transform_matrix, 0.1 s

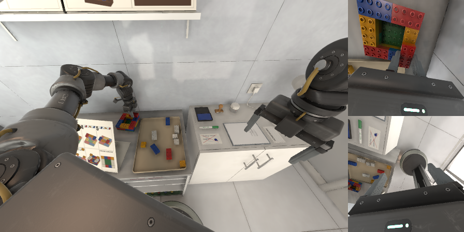R 380 -146 404, 0 0 -100, -51 -86 0, 110. L 560 545 67, 0 0 -100, 97 26 0, 30. Base. Camera 123 31 686, 63 27 -73, 39 -92 0
right matrix: 0.863 -0.505 -0.001 0.380 -0.505 -0.863 0.001 -0.146 -0.001 0.000 -1.000 0.404; gripper: 0.110
left matrix: -0.259 0.966 0.001 0.560 0.966 0.259 -0.001 0.545 -0.001 0.001 -1.000 0.067; gripper: 0.030
base: 0.000 0.000 0.000

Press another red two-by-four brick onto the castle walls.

right matrix: 0.863 -0.505 -0.002 0.381 -0.505 -0.863 0.000 -0.145 -0.002 0.001 -1.000 0.404
left matrix: -0.258 0.966 0.000 0.559 0.966 0.258 -0.002 0.545 -0.002 0.000 -1.000 0.052; gripper: 0.020
